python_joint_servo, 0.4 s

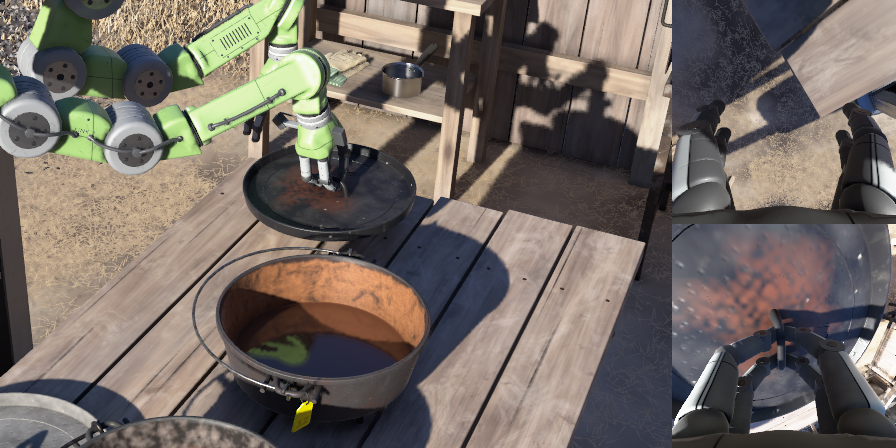R joints -45 48 11 54 151 115 104, 522 301 96, 10 33 -94, 7 94 34, 0, tips 18 -8 146, 18 1 144, -18 2 145, -18 -7 147. L joints 53 -26 89 52 121 149 122, 327 507 71, 4 0 -100, -57 -82 -3, 126, tips 18 74 147, 18 -74 147, -18 -74 147, -18 74 147. Torso joints 598. Camera 1205 -1366 1091, -32 79 -52, 91 40 5
right.servo_j([-0.786, 0.830, 0.187, 0.941, 2.642, 2.003, 1.813])
right.gripper.move(0.000)
right.move_thumb(0.018, -0.008, 0.146)
right.move_index(0.018, 0.001, 0.144)
right.move_middle(-0.018, 0.002, 0.145)
right.move_ring(-0.018, -0.007, 0.147)
left.servo_j([0.918, -0.457, 1.556, 0.909, 2.107, 2.602, 2.132])
left.gripper.move(0.126)
left.move_thumb(0.018, 0.074, 0.147)
left.move_index(0.018, -0.074, 0.147)
left.move_middle(-0.018, -0.074, 0.147)
left.move_ring(-0.018, 0.074, 0.147)
torso.move(0.598)

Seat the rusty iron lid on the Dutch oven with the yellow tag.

right.servo_j([-0.787, 0.829, 0.210, 0.953, 2.616, 2.047, 1.794])
right.move_thumb(0.018, 0.020, 0.127)
right.move_index(0.018, -0.033, 0.116)
right.move_middle(-0.018, -0.034, 0.115)
right.move_ring(-0.018, 0.034, 0.115)
left.servo_j([0.920, -0.466, 1.557, 0.917, 2.110, 2.601, 2.132])
torso.move(0.599)
